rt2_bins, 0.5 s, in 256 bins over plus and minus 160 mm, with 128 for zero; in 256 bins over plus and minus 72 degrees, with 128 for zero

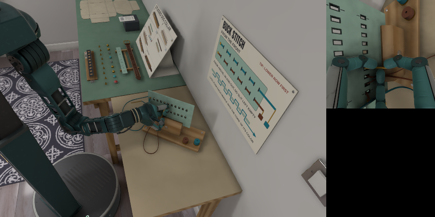R 359 -396 115, 74 -24 -63, -52 40 -76, 16, tips 0 -17 136, 14 8 137, -14 8 136. Base. Camera -194 -753 889, 56 37 -74, 59 -81 4

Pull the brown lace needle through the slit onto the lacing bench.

0 128 128 128 128 128 128 244 128 133 128 124 125 128 131 126 128 128 128 128
